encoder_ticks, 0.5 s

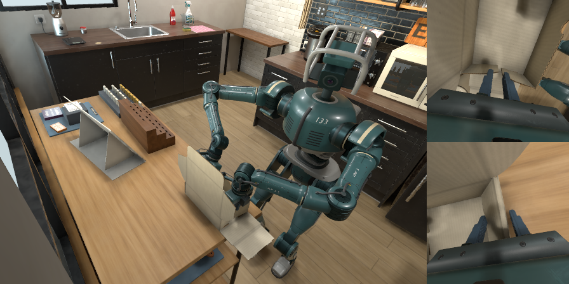R joints 89 52 -111 115 49 -59 78, 494 -206 47, 50 3 -87, 3 -100 -2, 50. L joints 80 16 -88 82 82 -84 -23, 489 12 75, 1 -9 -100, -100 -2 -1, 21. Torso joints 369. Base. Camera 992 423 875, -53 -60 -60, -78 62 7
3058,2634,780,3353,2605,1381,2931,50,2960,2230,1052,2982,2985,1094,1786,21,369,0,0,2048

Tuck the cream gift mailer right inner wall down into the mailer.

3040,2660,758,3366,2497,1403,2977,22,2948,2227,1044,2970,2986,1098,1780,22,370,0,0,2048
